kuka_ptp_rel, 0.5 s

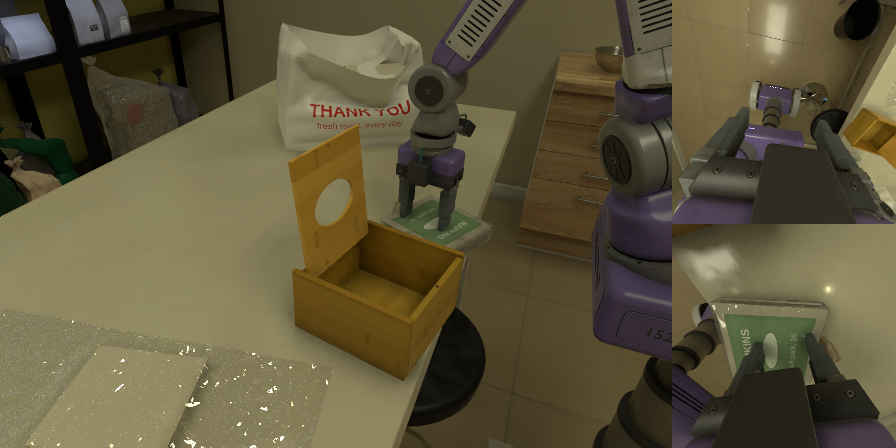R joints -26 10 -115 135 13 30 -85, 47 -468 40, -4 1 -100, -21 -98 0, 60. L joints -47 34 -16 62 -8 96 33, 428 -34 335, 0 0 -100, 0 -100 0, 94. Torso joints 330. Camera 743 -326 456, -78 -34 -53, -40 91 1

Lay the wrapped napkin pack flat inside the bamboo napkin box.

R: PTP_REL {A1 -9.56, A2 7.92, A3 -13.46, A4 4.63, A5 12.46, A6 4.03, A7 -8.57}
R: GRIP(79.8)
L: PTP_REL {A1 0.11, A2 -0.10, A3 -0.02, A4 0.10, A5 0.01, A6 -0.05, A7 -0.12}
